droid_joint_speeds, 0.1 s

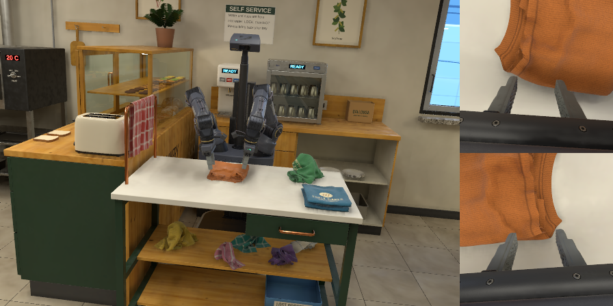R joints -10 56 7 55 -13 78 -70, 593 -64 852, -12 18 -98, 99 0 -12, 53. L joints -30 53 -39 66 22 76 -85, 562 96 863, -12 -19 -97, -98 -12 14, 51. Torso joints 405. Base. Camera 2495 270 1452, -96 -12 -27, -14 99 6

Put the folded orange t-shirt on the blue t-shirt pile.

[0.11, 0.05, 0.07, 0.03, 0.09, -0.07, -0.10, 0.52, 0.20, 0.47, 0.25, -0.70, 0.03, 0.17, -0.20, 0.53, 0.001, 0.000, 0.000, 0.00]
